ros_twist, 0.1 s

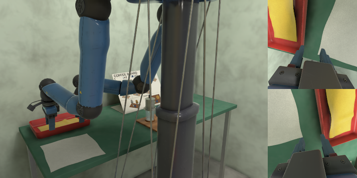R 471 65 93, 20 -4 -98, 96 -21 21, 50. L 501 223 93, 20 -4 -98, -96 20 -20, 50. Base. Camera -522 665 552, 67 -70 -26, -73 -69 -1

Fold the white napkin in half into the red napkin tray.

right_twist: {linear: {x: -0.159, y: 0.066, z: -0.015}, angular: {x: 0.06, y: 0.26, z: -0.04}}
right_gripper: {position: 0.050}
left_twist: {linear: {x: -0.146, y: 0.070, z: -0.018}, angular: {x: 0.04, y: 0.25, z: -0.10}}
left_gripper: {position: 0.050}
cmd_vel: {linear: {x: 0.000, y: 0.000}, angular: {z: 0.00}}
